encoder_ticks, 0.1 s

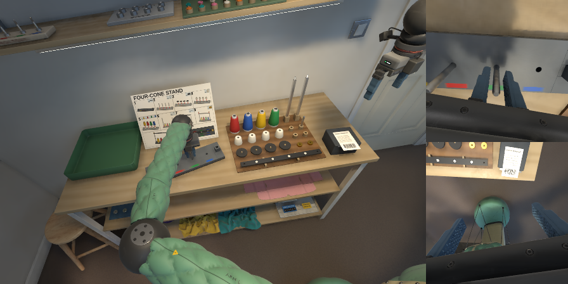R joints 148 49 -119 118 -51 90 -120, 580 -211 424, 0 0 -100, 0 -100 0, 110. L joints 99 46 -108 77 98 -80 17, 926 394 59, 0 0 -100, -21 -98 0, 23. Torso joints 574. Base. Camera 271 464 855, 64 -19 -75, -39 -91 -11
3728,2602,692,3391,1465,3067,677,110,3174,2569,821,2926,3168,1139,2247,23,574,0,0,2048

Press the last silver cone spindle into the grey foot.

3729,2603,692,3392,1465,3067,678,110,3176,2570,822,2927,3168,1135,2247,23,574,0,0,2048
